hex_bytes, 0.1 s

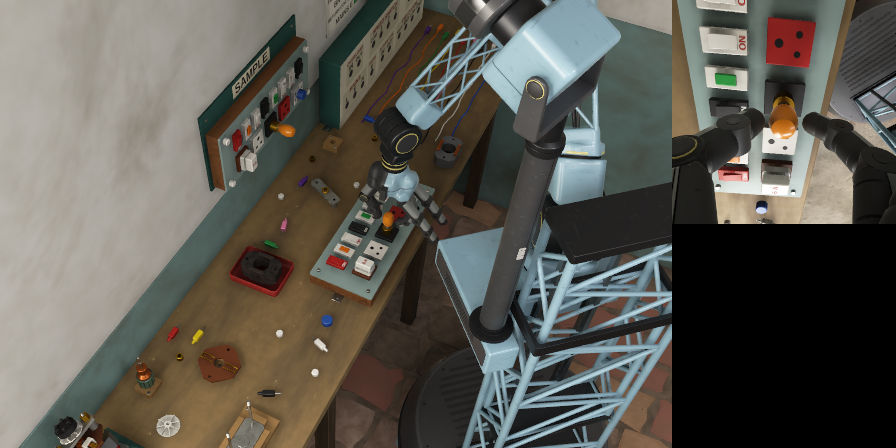R 137 1441 1219, -1 100 -1, 91 1 -42, 35, tips 0 -30 176, 30 125 157, 0 28 178, -30 125 157. Camera 2347, 1 77 64, 100 -1 0

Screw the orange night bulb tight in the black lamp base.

8057FF7FE7F080A5C1C5A800800800800800800800800800800800800
